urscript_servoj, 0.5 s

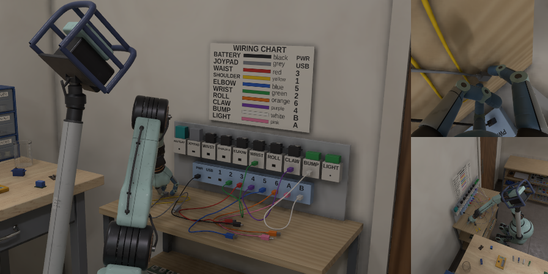R joints -34 15 100 -36 27 44, 536 292 10, 50 14 -86, 82 23 52, 38, tips 0 28 102, 23 13 147, -23 13 146. Torso joints 48. Base. Camera -942 -800 652, 83 51 -22, 53 -85 1
servoj([-0.5888, 0.2641, 1.7520, -0.6326, 0.4651, 0.7730])
rq_move(187)
set_thumb([0.000, 0.028, 0.102])
set_index([0.023, 0.013, 0.147])
set_middle([-0.023, 0.013, 0.146])
set_torso([0.048])
set_base([0.000, 0.000, 0.0000])

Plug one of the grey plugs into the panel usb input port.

rq_move(242)
set_index([0.000, 0.001, 0.136])
set_middle([0.000, 0.000, 0.136])
set_base([0.000, 0.000, 0.0001])
